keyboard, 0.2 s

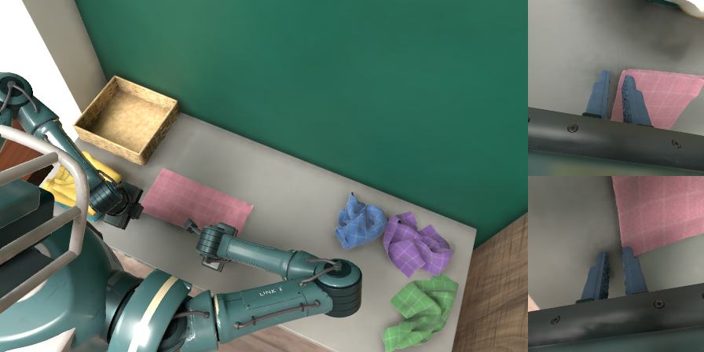R -51 1107 381, 10 96 25, 36 -27 89, 18. L -300 1108 489, 11 96 26, 37 -28 89, 17. Base. Camera 1911, 4 88 48, 100 -5 0

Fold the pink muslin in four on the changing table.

R> a3 r3 s6 k3 j1 z7 L> a3 r2 s7 k3 j1 z7
